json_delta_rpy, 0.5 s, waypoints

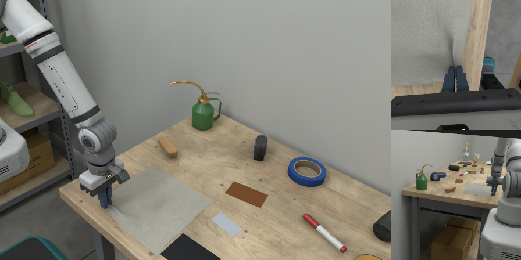R 193 -452 14, 0 0 -100, -100 -8 0, 3. Camera -229 -1118 781, 63 54 -57, 67 -74 4

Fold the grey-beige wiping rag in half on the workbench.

{"arm": {"position": {"x": 7.5, "y": 0.8, "z": 0.9}, "rotation": {"roll": 0.1, "pitch": 0.0, "yaw": 0.0}, "grip": 0.04}}
